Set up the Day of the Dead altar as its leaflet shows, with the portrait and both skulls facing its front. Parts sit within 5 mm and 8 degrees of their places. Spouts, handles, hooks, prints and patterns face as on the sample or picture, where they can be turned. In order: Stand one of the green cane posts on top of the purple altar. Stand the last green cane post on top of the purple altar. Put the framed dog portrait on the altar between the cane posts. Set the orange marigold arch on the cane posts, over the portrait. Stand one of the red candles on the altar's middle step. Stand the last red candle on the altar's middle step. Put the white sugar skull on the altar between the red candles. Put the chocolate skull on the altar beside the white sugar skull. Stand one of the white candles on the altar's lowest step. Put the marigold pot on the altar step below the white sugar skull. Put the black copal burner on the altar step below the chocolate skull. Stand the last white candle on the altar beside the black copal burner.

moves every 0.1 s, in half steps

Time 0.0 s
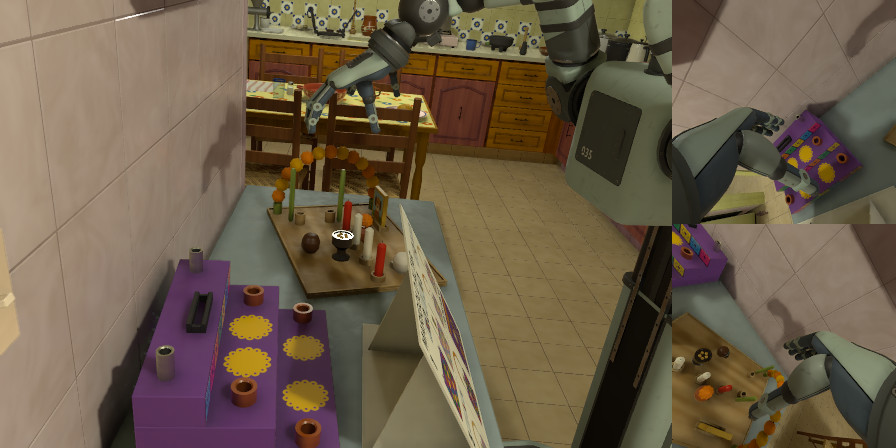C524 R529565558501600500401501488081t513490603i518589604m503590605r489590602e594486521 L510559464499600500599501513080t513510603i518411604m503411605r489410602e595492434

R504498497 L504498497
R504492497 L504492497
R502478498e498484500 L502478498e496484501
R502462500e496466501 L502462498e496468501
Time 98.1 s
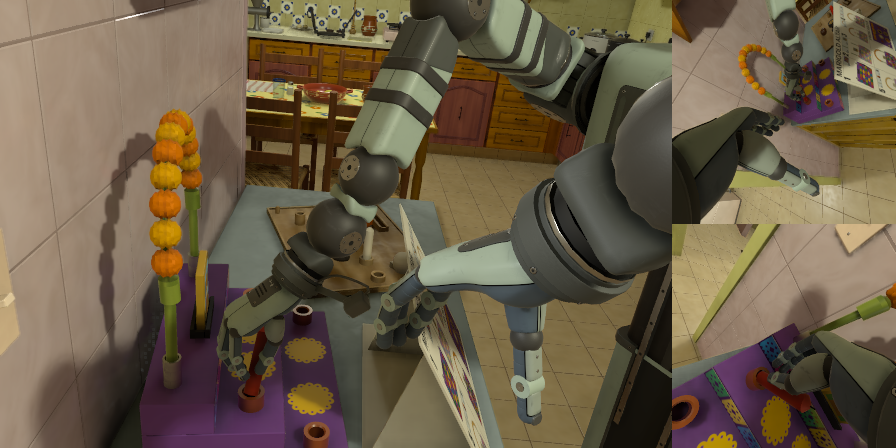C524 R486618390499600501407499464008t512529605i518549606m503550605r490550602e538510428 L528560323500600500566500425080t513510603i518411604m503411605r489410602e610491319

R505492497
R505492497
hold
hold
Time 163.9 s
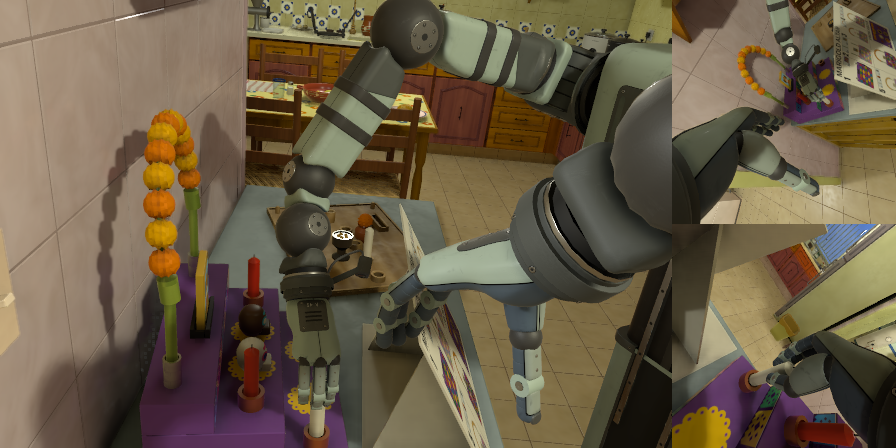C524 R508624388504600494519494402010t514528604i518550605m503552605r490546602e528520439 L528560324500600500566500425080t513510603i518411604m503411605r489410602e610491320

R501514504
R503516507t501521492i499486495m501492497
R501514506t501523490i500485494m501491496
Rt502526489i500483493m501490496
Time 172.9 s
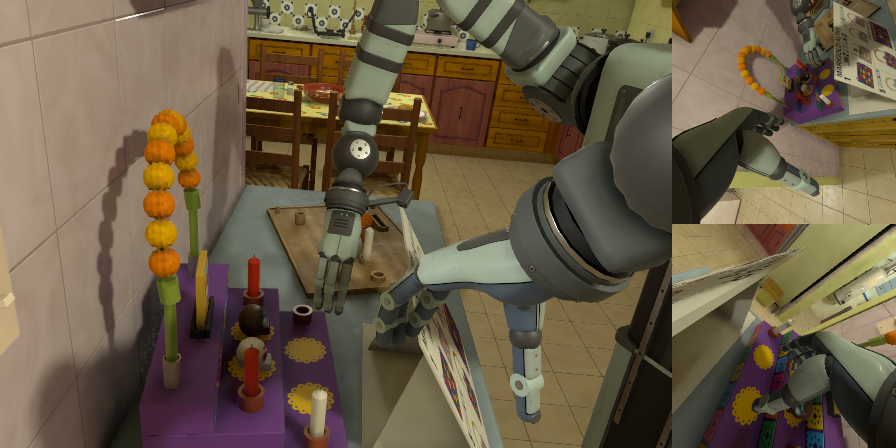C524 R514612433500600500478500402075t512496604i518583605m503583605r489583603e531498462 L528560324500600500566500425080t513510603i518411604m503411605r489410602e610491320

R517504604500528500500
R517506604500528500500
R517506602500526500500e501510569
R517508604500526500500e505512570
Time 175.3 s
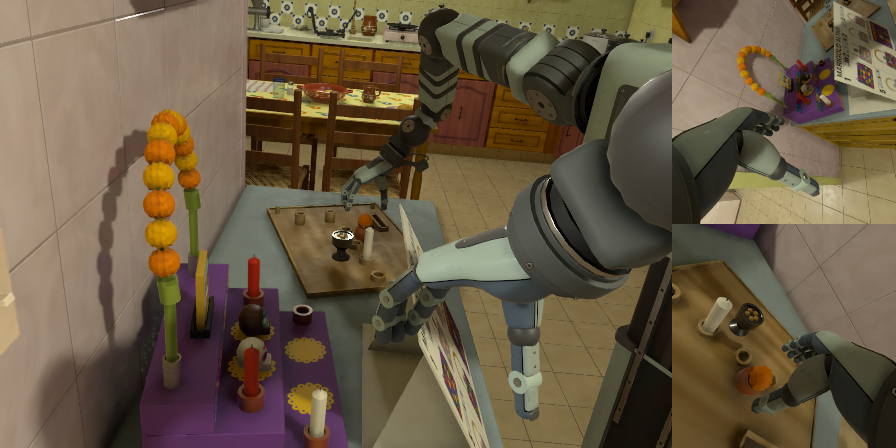C524 R532630557500600499402500480075t512495604i518583605m503583605r489583603e556529532 L528560324500600500566500425080t513510603i518411604m503411605r489410602e610491320

hold
hold
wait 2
R502498498
R505498497
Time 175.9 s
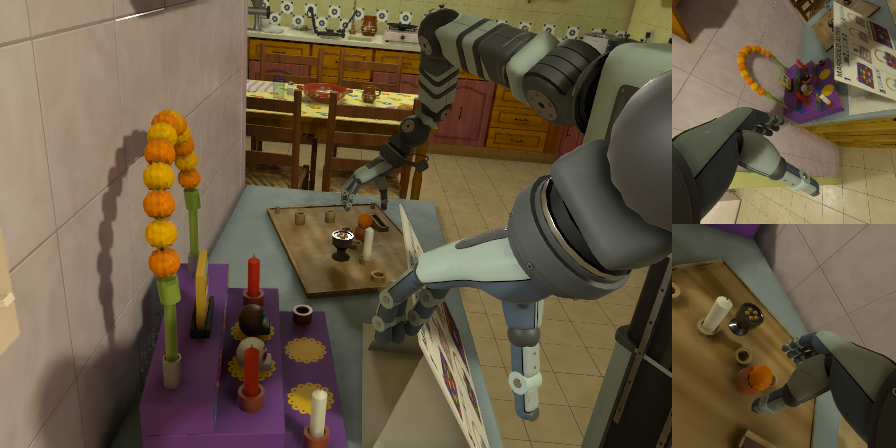C524 R532630557500600500402500479075t512495604i518583605m503583605r489583603e556529532 L528560324500600500566500425080t513510603i518411604m503411605r489410602e610491320

hold
hold
hold
R502508498t500504500i500497500m500496500r500498500
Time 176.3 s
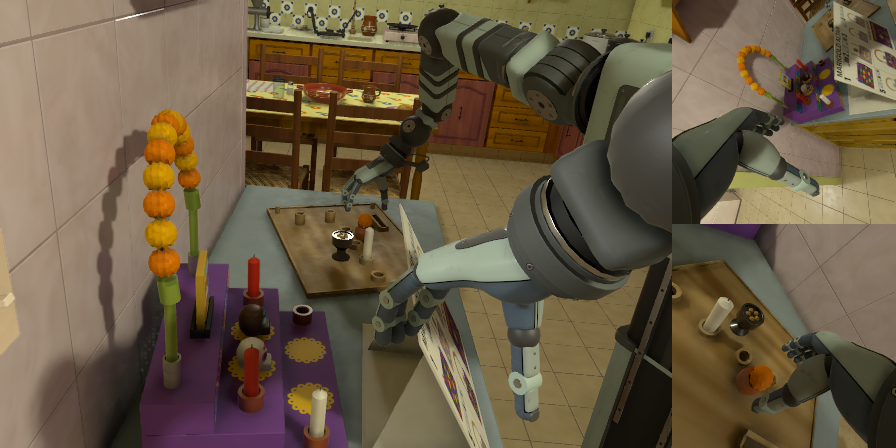C524 R532630557500600500402500479075t512495604i518583605m503583605r489583603e556529532 L528560324500600500566500425080t513510603i518411604m503411605r489410602e610491320

R504520499t500508500i500493500m500492500r500494500
R506536499t500510500i500491500m500489500r500491500
R504544499t500511500i500490500m500489500r500489500
R502542500t500511500i500489500m500489500r500489500
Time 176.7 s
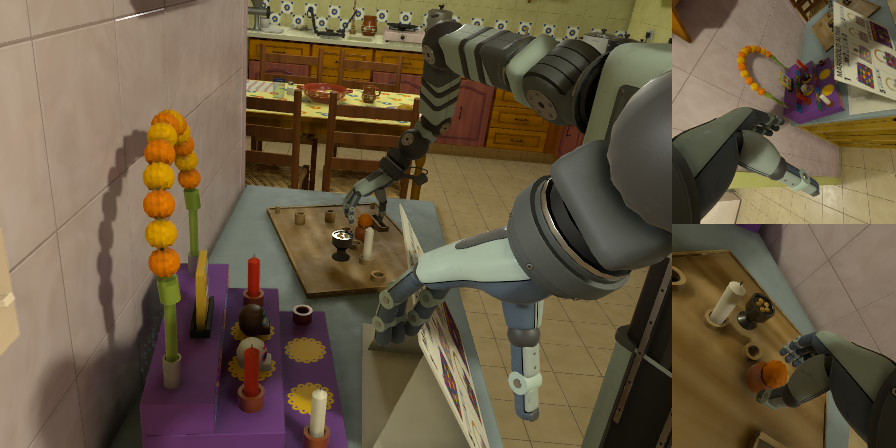C524 R533639557500600500402500479052t512507604i518572606m503571605r489573603e559534534 L528560324500600500566500425080t513510603i518411604m503411605r489410602e610491320

R502534498t500510500i500489500m500495500r500489500
R502526498t500504500i500496500m500495500r500495500
R502518498t500503500i500496500m500497500r500496500
R502508498t500501500m500499500r500496500
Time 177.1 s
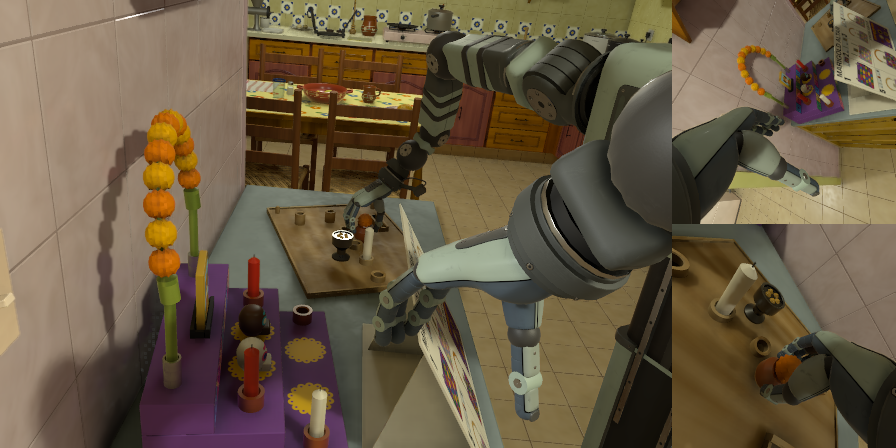C524 R533644557500600500402500479040t512512605i518565606m503565605r489565603e562539535 L528560324500600500566500425080t513510603i518411604m503411605r489410602e610491320

Rt501507499i500495499m500499500r500494500
R502500500t501509499i500495499
Rt501511499i500493499m500497500
Rt500511498m500496499r500498500
Rt500512498i499492499
Rt500514498i499491499m500495499
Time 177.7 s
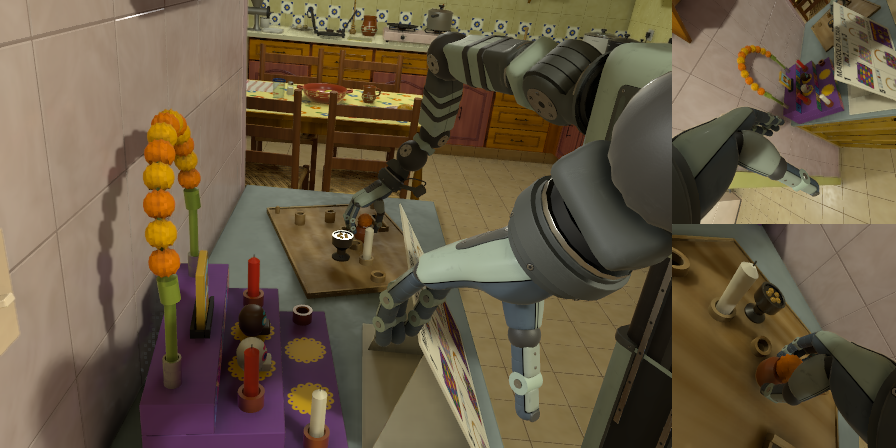C524 R533644557500600500402500479038t513514604i518564605m503565605r489559603e562540535 L528560324500600500566500425080t513510603i518411604m503411605r489410602e610491320

Rt500513498
R502496498t501512498i500492499m500496499
R502482498t501511499
R503464496t501510499i500493499
R500438486500496502500t500509499i500494499m501497500
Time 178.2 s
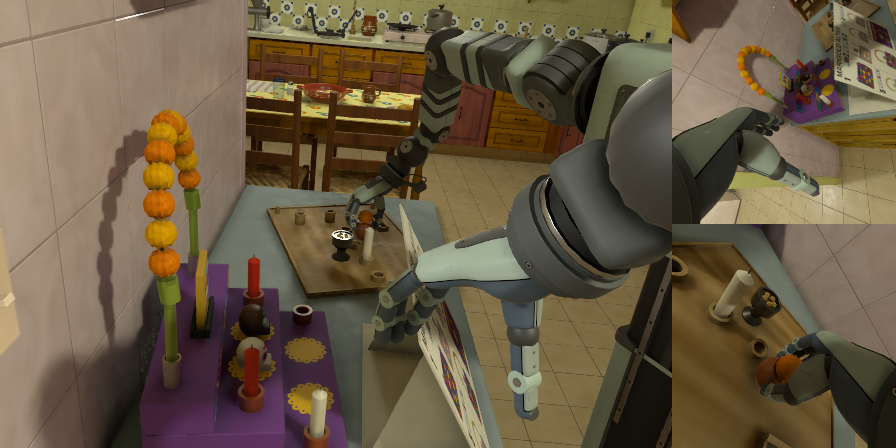C524 R533640557500600500402500479038t513513605i518564605m503565605r489559603e560536534 L528560324500600500566500425080t513510603i518411604m503411605r489410602e610491320

R499418471500492502500t500508499
R495416446500484500500i500495499e457426464
R492426426500476500500t500507499m500497499
R488438415500472500500
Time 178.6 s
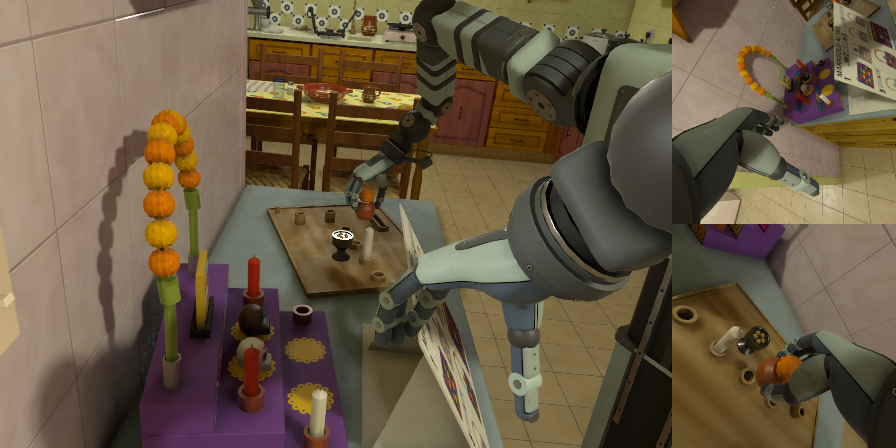C524 R531623546500600500405500468039t512513605i518564605m504565606r489559603e551521527 L528560324500600500566500425080t513510603i518411604m503411605r489410602e610491320

R487450407500470500500t501507499
R486460400500470500500t501508499
R487466398500468500500t501510499
R485472396498466500500t501511499i499494500
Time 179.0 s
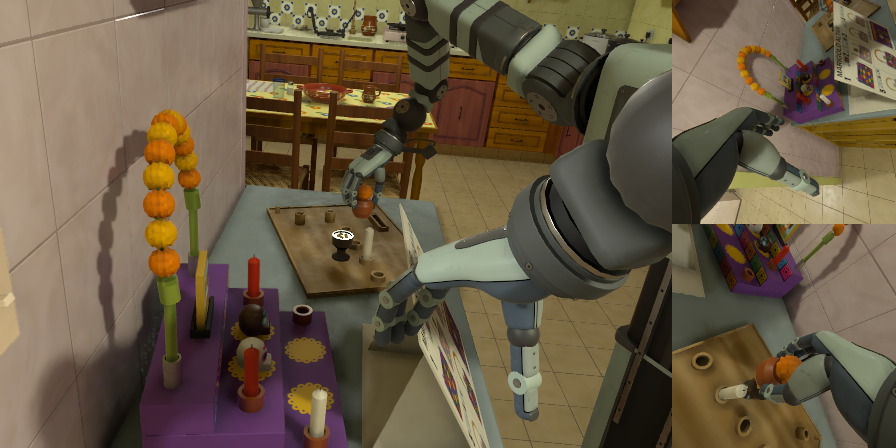C524 R527614525499600501415500447039t512513604i518564605m504564605r489559603e543510515 L528560324500600500566500425080t513510603i518411604m503411605r489410602e610491320

R485478394498466500500
R487482396500468500500i499494499
R485486394500468500500t501509499
R485490394500466500500t501507499i500494499
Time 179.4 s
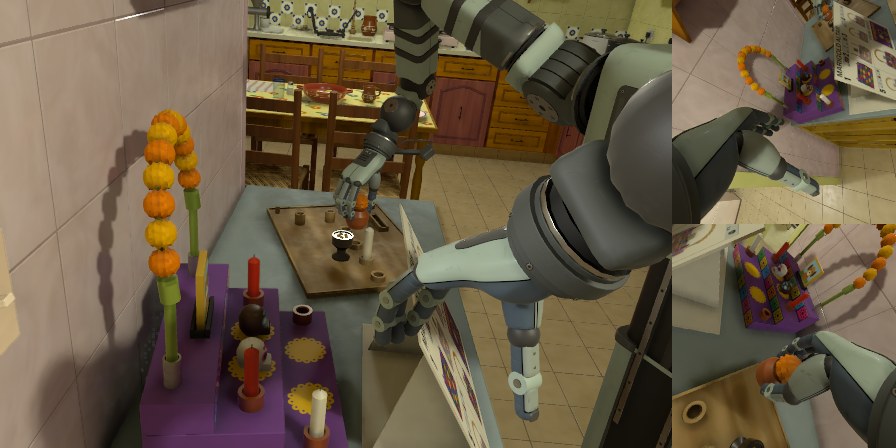C524 R523611501499600500431500427038t513513605i517564605m503565605r489559603e536504501 L528560324500600500566500425080t513510603i518411604m503411605r489410602e610491320

R485490394500466500500i500495499
R485494396500468500500t500507499
R483496396500468500500t500508499
R483500396500466500500t500510499i500494500
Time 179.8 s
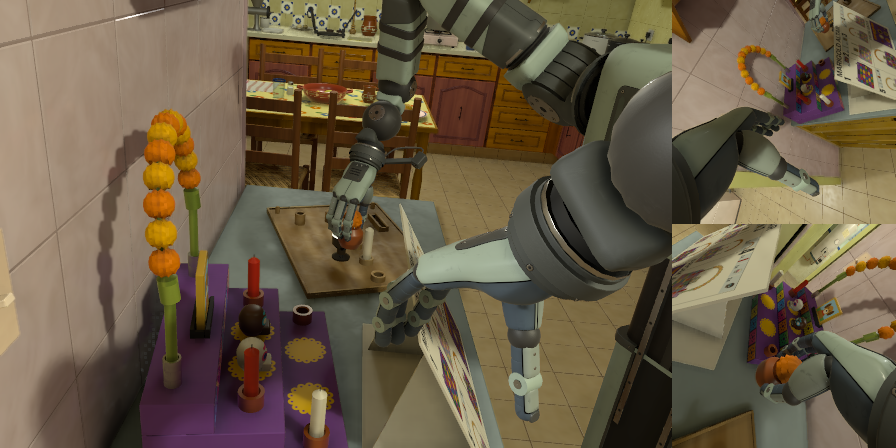C524 R519610477500600500452500412039t513513605i518564605m503565605r489559603e532500485 L528560324500600500566500425080t513510603i518411604m503411605r489410602e610491320

R485502396500466500500
R485504396500468500500i500494499
R483506396500468500500t501509499
R483510396500468500500t501508499i499495499
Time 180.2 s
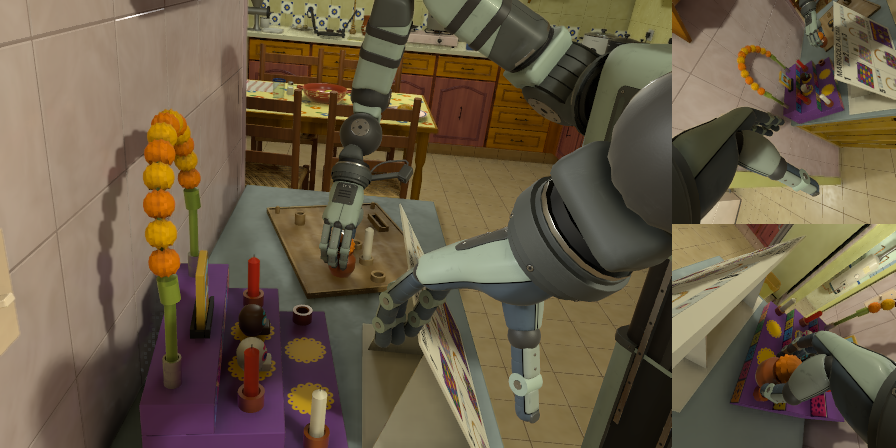C524 R515611454500600500476500403038t512513605i518564605m503565605r489559603e529500468 L528560324500600500566500425080t513510603i518411604m503411605r489410602e610491320

R483512396500468500500t501507499
R483516396500468502500
R483520398500468502500t500508499
R484526400500468500500t500509499
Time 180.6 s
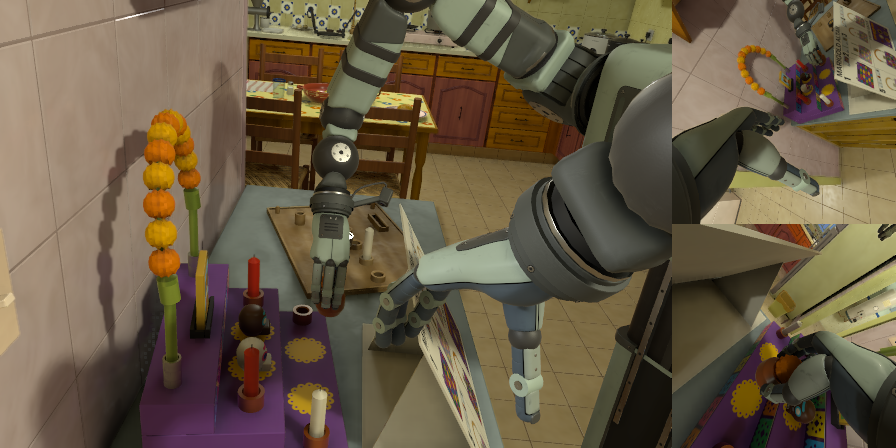C524 R510615430500600501501501400039t513513605i517564605m503565605r489559603e529505453 L528560324500600500566500425080t513510603i518411604m503411605r489410602e610491320

R484532404500470500500i500494499
R484540412498472502500t500510498
R488548427498476502500
R493546454500486500500
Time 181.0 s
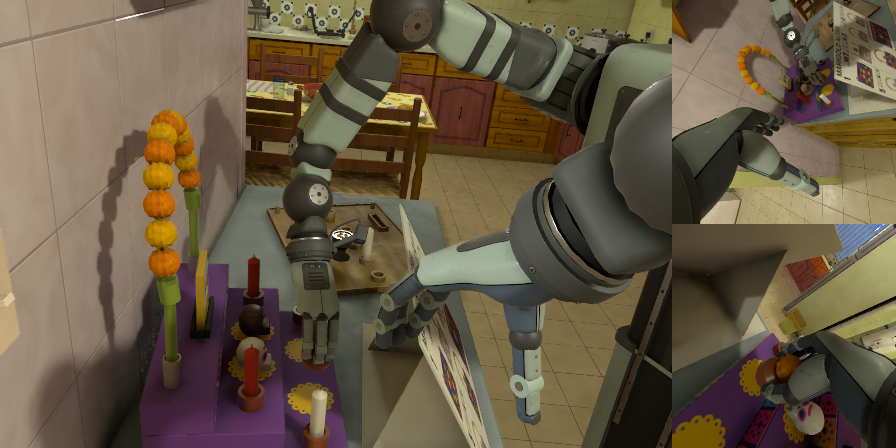C524 R507625411500600500523500403038t512513604i518564605m503565605r489559603e527517443 L528560323500600500566500425080t513510603i518411604m503411605r489410602e610491320

R499536482500494500500
R500518498t501510499
R502504502i500493499m500496499
Rt501511499
